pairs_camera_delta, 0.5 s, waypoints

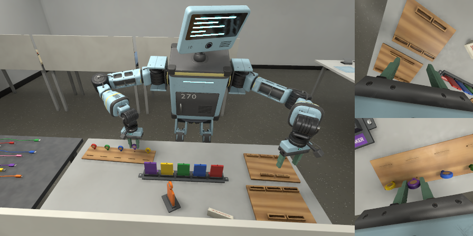R -252 164 1111, -1 84 55, -99 -6 8, 31. L 481 199 831, -1 84 55, -98 11 -19, 70. Base. Camera 816, 1 -83 -55

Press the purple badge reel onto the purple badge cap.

R: position x=+83 y=+8 z=-139 rotation rx=+0.1 ry=-2.0 rz=-1.2 grip=-9 | L: position x=+0 y=+1 z=+0 rotation rx=+0.1 ry=+0.0 rz=+0.0 | base forward=+0 left=+0 turn_left=+0.0
